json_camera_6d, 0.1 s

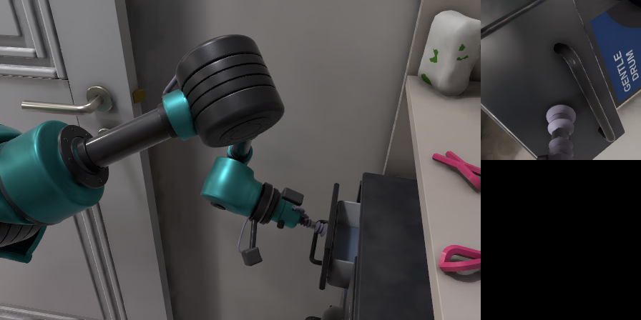R 143 119 707, 91 40 7, -31 57 76, 40. Camera 1272, -1 -83 -55
{"arm": {"position": [0.143, 0.119, 0.707], "rotation": [-0.266, 0.717, -0.644, -0.306, 0.571, 0.762], "gripper": 0.040}}

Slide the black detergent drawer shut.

{"arm": {"position": [0.159, 0.121, 0.703], "rotation": [-0.266, 0.717, -0.644, -0.306, 0.570, 0.762], "gripper": 0.040}}
